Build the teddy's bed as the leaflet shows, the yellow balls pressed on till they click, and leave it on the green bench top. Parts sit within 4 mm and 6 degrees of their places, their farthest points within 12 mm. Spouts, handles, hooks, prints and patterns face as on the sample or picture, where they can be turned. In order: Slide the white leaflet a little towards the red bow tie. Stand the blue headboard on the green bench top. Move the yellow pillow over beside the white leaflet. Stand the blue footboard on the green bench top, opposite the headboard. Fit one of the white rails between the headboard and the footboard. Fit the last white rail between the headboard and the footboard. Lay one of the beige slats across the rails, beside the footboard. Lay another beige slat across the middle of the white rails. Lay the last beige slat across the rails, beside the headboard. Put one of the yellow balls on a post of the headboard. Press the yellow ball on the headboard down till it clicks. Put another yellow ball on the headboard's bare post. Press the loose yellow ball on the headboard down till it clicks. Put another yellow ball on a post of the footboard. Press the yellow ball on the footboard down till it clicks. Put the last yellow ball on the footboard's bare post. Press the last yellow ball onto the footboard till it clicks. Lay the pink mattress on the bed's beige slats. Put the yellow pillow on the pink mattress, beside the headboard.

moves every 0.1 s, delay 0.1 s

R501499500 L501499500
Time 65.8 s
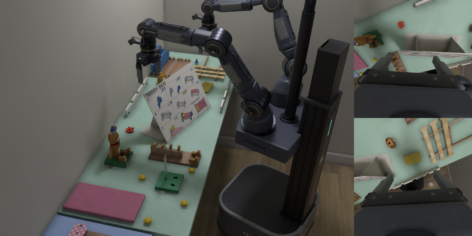C534 R541737759500600500560500580110e616667741 L470726662500600500560500580110e541670630

R501496500 L501496500
R501490500e499491500 L502489500e499491501
R502481500e499482500 L502481500e500482500
R502476500e500478500 L501475500e499478501
R501476499e499480500 L501476500e499480501
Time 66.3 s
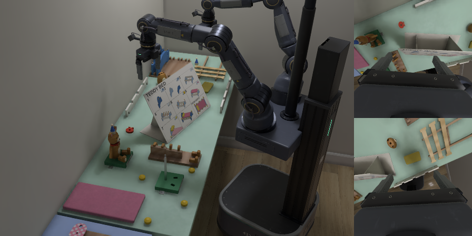C534 R541731759500600500560500580110e616663741 L470720662500600500560500580110e541666630

R501478500e499480500 L501478500e499480501
R501485500e498481501 L501484499e499480500
R501493500
hold
hold
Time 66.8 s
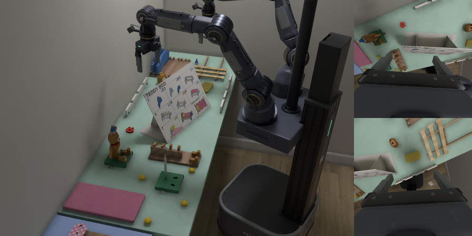C534 R541723759500600500560500580110e616653741 L469713662500600500560500580110e541656630

hold
hold
B501499501
B504493508
B511483519
B519472532
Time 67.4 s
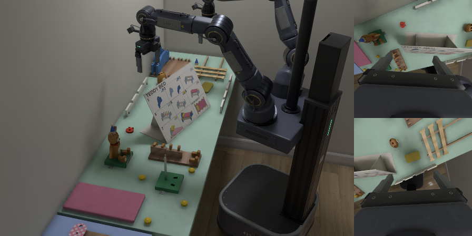C534 R540723759500600500560500580110e616653742 L470713661500600500560500580110e542656630

B526463542
L501499502 B530456550
B534452556
B535450559
B536450559
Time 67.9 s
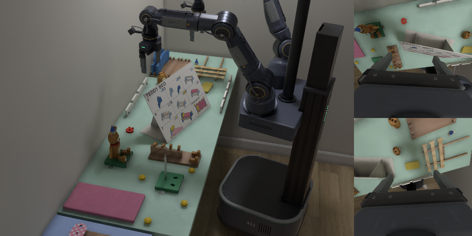C534 R524723769500600500544500590110e599653769 L473712660500600500544500590110e550656645

B532454553
B528460547
B522469537
B515478526
B507489513
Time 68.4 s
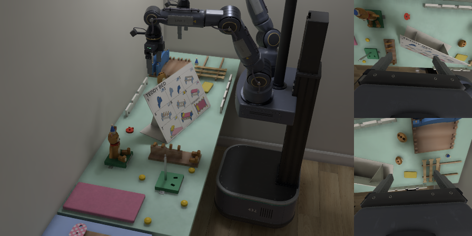C534 R508723775500600500528500596110e585653785 L476712660500600500528500596110e554656655

hold
hold
hold
hold
hold
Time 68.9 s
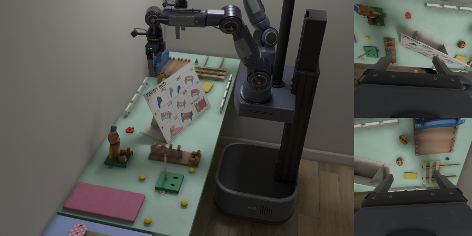C534 R506723775500600500526500597110e583653788 L477712659500600500526500597110e555656657

hold
hold
L502501504499497501460
L503504508497492501460
L505508514493485501460
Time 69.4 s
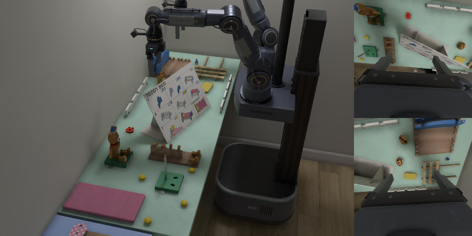C534 R506723775500600500526500597110e583653788 L477714660500600498521502598110e556656657

L507511520490478501500
L509515527488471500460
L511519531486466499460
L513520533486464496465
L513518533487464495500
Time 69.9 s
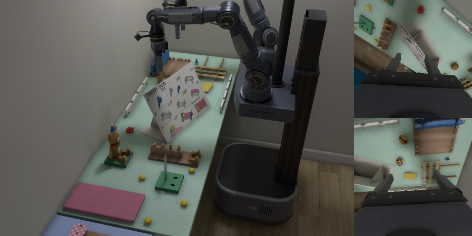C534 R506723776500600500526500597110e583653788 L481721673506598479474522594057e554655665

L514519534487464493500
L514518532488466492500
L514519527491471493500
L513518519494479494500
L511515509497488496500
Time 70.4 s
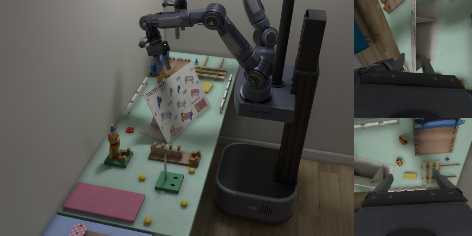C534 R506723776500600500526500597110e583653788 L488732689535589471431545557043e541662682

L508512502499494498500
hold
hold
L501499500
hold
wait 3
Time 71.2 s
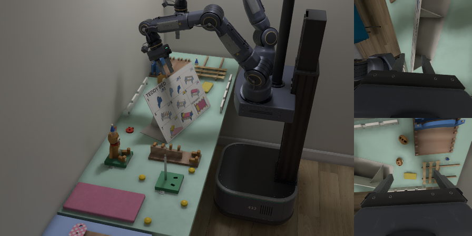C534 R506723776500600500526500597110e583653788 L490736690540587472428549550043e539664683

L502499500
hold
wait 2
L503503499
L505509497
L507514495
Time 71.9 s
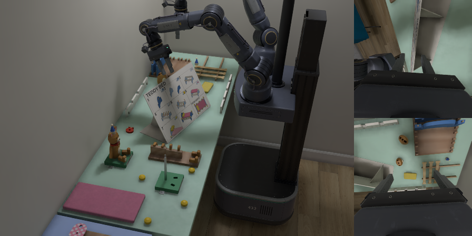C534 R506723776500600500526500597110e583653788 L491737690540587472428549550043e540664683

L509518494500500501500
L510519494
L510518494
L508514495
L506510497
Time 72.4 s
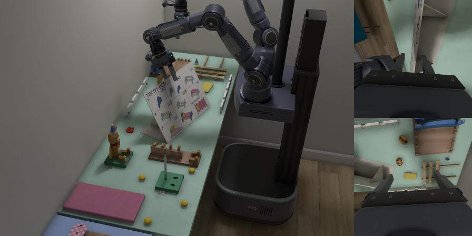C534 R506723776500600500526500597110e583653788 L495747687539588472428548550043e540663681

L503505498
hold
hold
L501499501501500500460
L501499501500500500460
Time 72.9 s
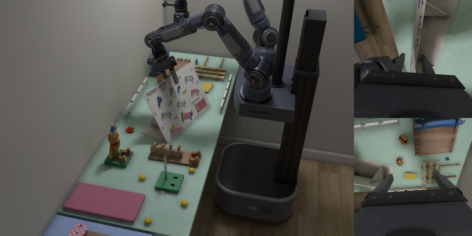C534 R506723776500600500526500597110e583653788 L496749686539588472428548550043e540663681

L501499500500500500460
hold
hold
L501500500500500500469
hold
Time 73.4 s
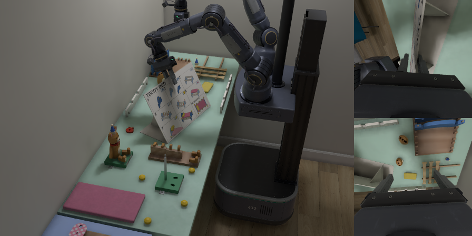C534 R506723776500600500526500597110e583653788 L496749686539588472428548550009e540663681

hold
hold
hold
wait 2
L499496498
L497493495500499501500
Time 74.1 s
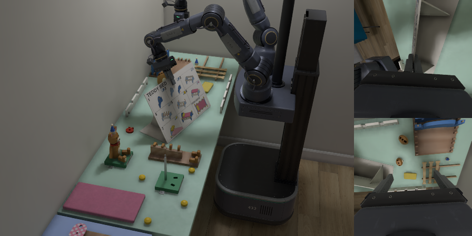C534 R506723776500600500526500597110e583653788 L496749686540587472428549550002e540663681

L495494490500498501500
L492497487500497500500
L490498486500497500500
L490499487500497500500
L493502489500497500500
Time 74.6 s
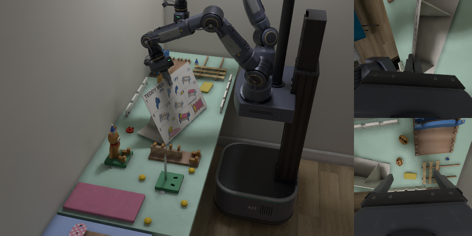C534 R506723776500600500526500597110e583653788 L492748681540588474426548547002e539665679

L496505492
L498504496
hold
L501500500
hold
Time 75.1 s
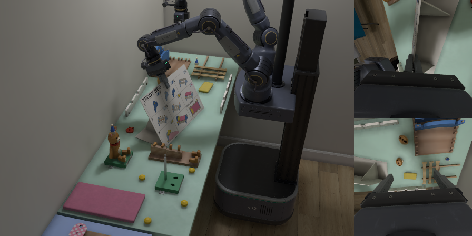C534 R506723776500600500526500597110e583653788 L490749677541588475425548545002e536667678

hold
L501500500500500501538
hold
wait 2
L501499500500500500500
hold
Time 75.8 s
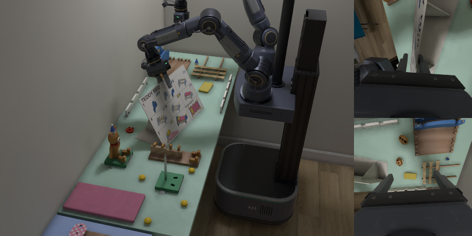C534 R506723776500600500526500597110e583653788 L490750677541588475425548545035e537667678

hold
hold
R498502505501495500460 L499493502
R495506511501489500460 L495487504
R489512521502480500460 L491480506
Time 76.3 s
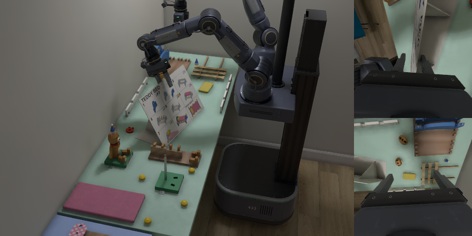C534 R505724777500600501520499598107e582653788 L489748678541588475425548545040e536667678

R483516530503472500460 L490475508
R478521537504464501470 L491475509
R476523541505459502500 L495480511500500501500
R474524542505457502500 L505491518501499502500
R474524542504457503500 L516501526502499504540
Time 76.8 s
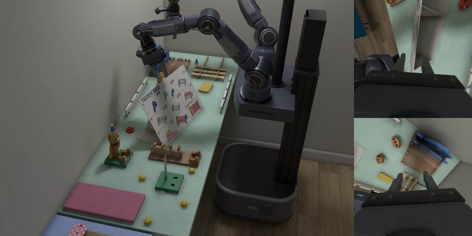C534 R492736797496600508452491587056e572662796 L485737684540588476424547545040e537667681

R474524542504457504500 L526510535503499506540
R474524540503458504500 L533516541504498507540
R476526536503461504500 L537521545505498508540
R480525529502469504500 L537521546505498508534
R487521518501480503500 L538520547504498508500
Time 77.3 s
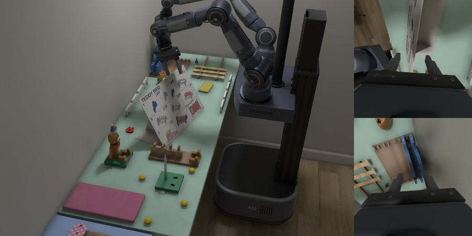C534 R479750818485599505407484533056e564675809 L502746707528594483417533545081e549657683

R494515508500491502500 L537520547504498508500
R498507502500497501500 L537521547505498508500e512494510
L537523547505498508500e509496513
L536525545504498507500
R501500499 L537527545504498507500
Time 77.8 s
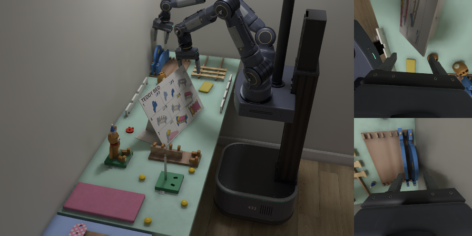C534 R477754820483598504405482525056e563677811 L520757730516598491412518544087e555654688

L536529544505498508500
L534529541504498508500
L532527536504498507500
L528524531504498505500
L519517521503499504500
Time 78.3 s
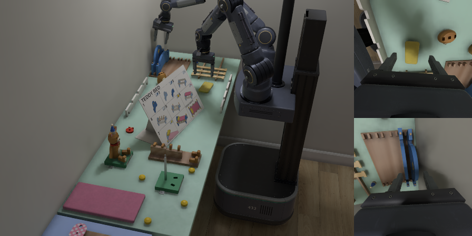C534 R477755820483598504405482525056e563677811 L540774753502600498409502541087e562656709

L511510512
L505504505501500501500
hold
hold
hold
hold
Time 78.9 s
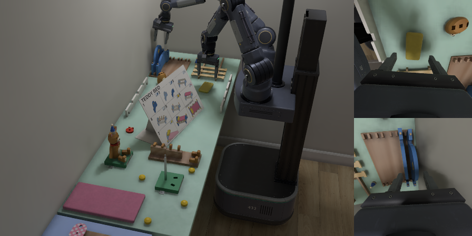C534 R477755820483598504405482525056e563677811 L543777757500600500409500541087e564657713

hold
R501498498
hold
R502498499
hold
R501499499
R500500499
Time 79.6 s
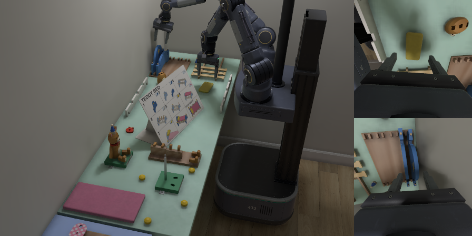C534 R477754820483598504405482525056e563677811 L543777757500600500409500541087e564657713

R500504499500500499500
R500509499499500497500
R500516499499500496500
R499520500499500496500 L500500499
R499522500
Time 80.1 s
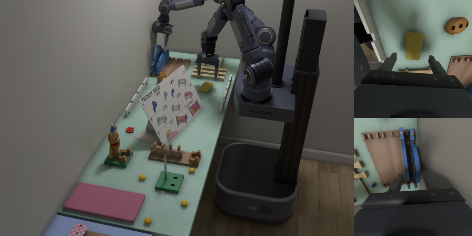C534 R476761820488599502404488526056e559682811 L543777757500600500409500541087e564657713

R499521500
R499516500 L501499499
R499511499
R500505499
hold
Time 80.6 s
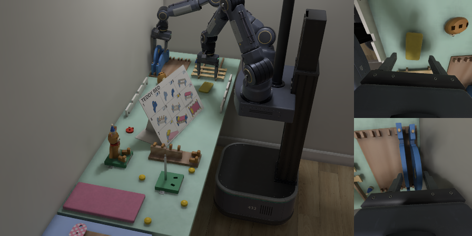C534 R476769820489599502404488526056e557686811 L543777757500600500409500541087e564657713

hold
R501499499500500500460
R501499499500500500460
R501499499500500500460
R501499499501500500460
R501499499501500500460
hold
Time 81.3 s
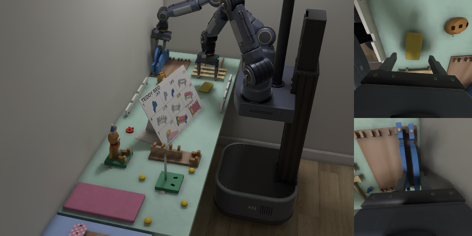C534 R476769820489599503404488526018e557686811 L543777757500600500409500541087e564657713

hold
hold
R501499499
hold
hold
R502493499 L500506499500499500500
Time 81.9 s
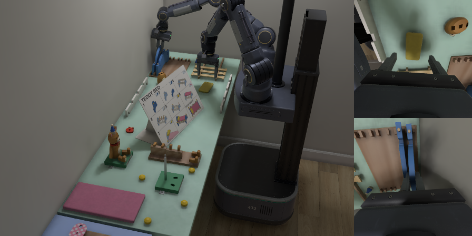C534 R476769820488599503404488526012e557686811 L543777757500600500409500541087e564657713

R503486499 L499513498
R503482498 L499519498
R503483498 L500522498
R502489499 L500524498
L500523499
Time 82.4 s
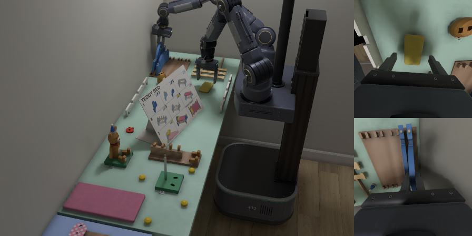C534 R477763820489599503404488526012e558683811 L542787756500600500409500540087e560662719

L500522499
R501498499 L501519499500499500465
L501511499
L501504500
hold
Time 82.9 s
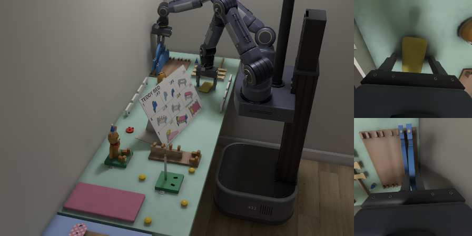C534 R477763820489599503404488526012e559683810 L542796756500600499408500540087e558667724

hold
hold
hold
hold
hold
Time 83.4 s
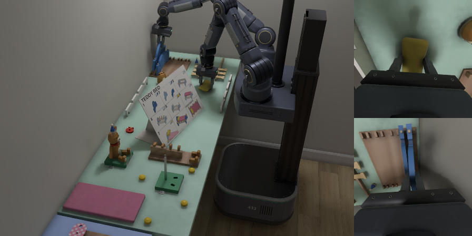C534 R477763820489599503404488526012e559683810 L542796756500600500408500540052e558667725

hold
hold
hold
L500493499
L501486498
L502479494e503487483
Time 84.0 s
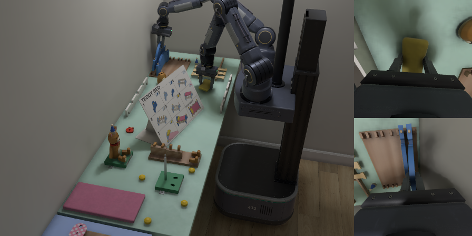C534 R477763820489599503404488526012e559683811 L542793756500600499408500540052e559665723

L503474488e505482476
L506473476e507479471
L510476464499500499500
L513481454
L514485446499500499500
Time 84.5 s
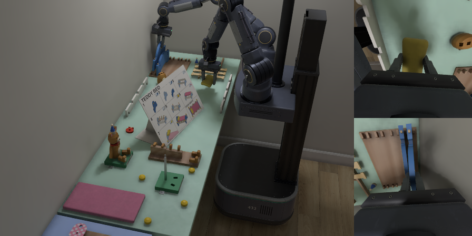C534 R477762820489599503404488526012e559683811 L545781744501600499408501540052e562656710

L511489443498500498500
L506491441
L498495439499502498500
L491498440499503498500
L484502442499503499500
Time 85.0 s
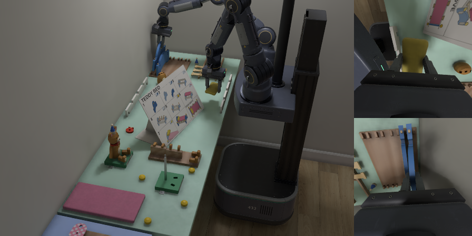C534 R477763820489599503404488526012e559683811 L547776710504600498409505542052e566648682

L480505443500503500500
L480506443500504500500
L483506442500504501500
L487507440500503502500
L491508441500503503500
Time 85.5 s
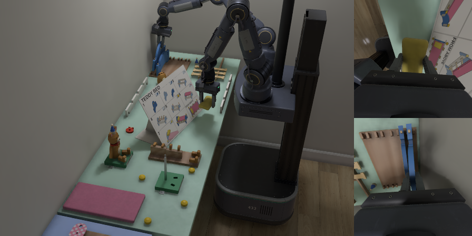C534 R476763820489599503404488526012e559683811 L538779682504600499412504547052e564649668

L493510448500502503500
L494513459500502503500
L496513474
L499512487
L500506496
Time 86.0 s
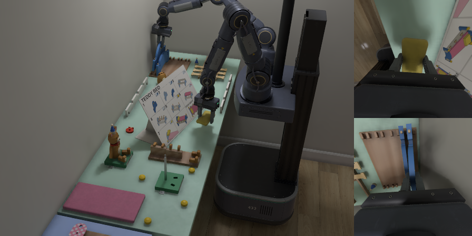C534 R476762820489599503404488526012e559683811 L535786660500600500413500550052e561653657

L500502499
hold
hold
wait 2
L501504500
L501510500
